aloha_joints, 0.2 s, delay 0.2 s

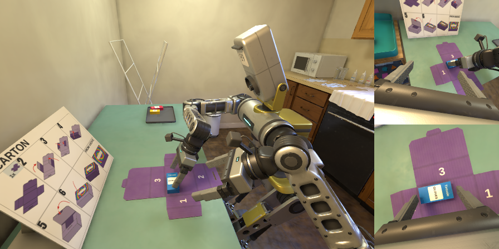R joints 89 -10 -83 84 -117 96 87, 429 143 47, 43 3 -90, 7 -100 0, 95. L joints -8 68 56 133 -82 86 10, 354 330 197, 71 -36 -61, -43 -90 3, 110. Torso joints 268. Base. Camera 438 681 526, -9 -89 -44, -100 8 3
[-0.148, 1.186, 0.976, 2.326, -1.429, 1.505, 0.171, 1.00, 1.561, -0.178, -1.448, 1.461, -2.038, 1.679, 1.520, 0.86, 0.268, 0.000, 0.000, 0.000]

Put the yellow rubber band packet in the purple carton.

[-0.147, 1.186, 0.976, 2.326, -1.429, 1.505, 0.171, 1.00, 1.579, 0.100, -1.390, 1.716, -1.981, 1.725, 1.480, 0.79, 0.268, 0.000, 0.000, 0.000]
